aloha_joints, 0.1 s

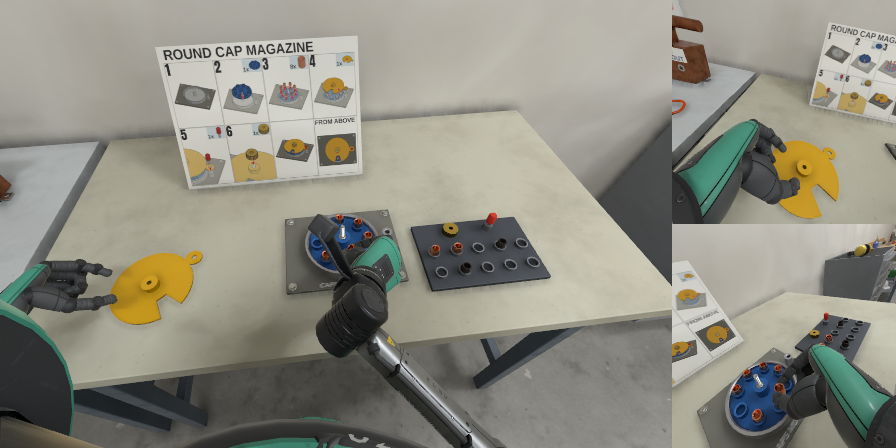R joints 10 9 -59 115 -37 -83 118, 405 64 77, 51 49 -71, 70 -72 0, 4, tips 15 33 124, 16 58 126, 7 45 62, -10 42 56, -22 41 51. L joints -64 20 48 124 90 -30 13, 247 458 64, 50 -51 -70, -71 -71 1, 27, tips 15 -18 125, 15 -76 126, 6 -43 74, -10 -40 66, -21 -39 60. Torso joints 341. Base. Head 13 49. Camera 93 19 533, 61 15 -77, 23 -97 -1
[-1.112, 0.356, 0.837, 2.163, 1.563, -0.522, 0.235, 0.28, 0.015, -0.018, 0.125, 0.015, -0.076, 0.126, 0.006, -0.043, 0.074, -0.010, -0.040, 0.066, -0.021, -0.039, 0.060, 0.176, 0.163, -1.028, 2.007, -0.645, -1.454, 2.056, 0.04, 0.015, 0.033, 0.124, 0.016, 0.058, 0.126, 0.007, 0.045, 0.062, -0.010, 0.042, 0.056, -0.022, 0.041, 0.051, 0.341, 0.000, 0.000, 0.000, 0.235, 0.848]

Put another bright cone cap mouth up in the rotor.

[-1.112, 0.356, 0.837, 2.163, 1.563, -0.522, 0.236, 0.28, 0.015, -0.018, 0.125, 0.015, -0.076, 0.126, 0.007, -0.043, 0.074, -0.010, -0.040, 0.066, -0.021, -0.040, 0.060, 0.167, 0.145, -1.046, 1.965, -0.670, -1.434, 2.084, 0.00, 0.017, 0.045, 0.121, 0.018, 0.046, 0.122, 0.007, 0.045, 0.062, -0.010, 0.043, 0.055, -0.021, 0.041, 0.052, 0.341, 0.000, 0.000, 0.000, 0.235, 0.848]
